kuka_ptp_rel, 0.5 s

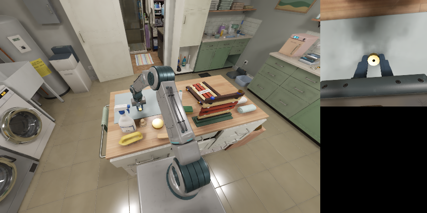R joints -4 53 17 85 -19 45 27, 626 152 21, -1 0 -100, -3 100 0, 25. Torso joints 596. Base. Head -14 48. Camera 0 131 725, 65 -16 -74, -24 -97 0

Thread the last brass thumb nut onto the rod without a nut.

PTP_REL {A1 0.66, A2 -1.77, A3 0.72, A4 0.38, A5 0.43, A6 1.31, A7 -1.16}
GRIP(14.5)
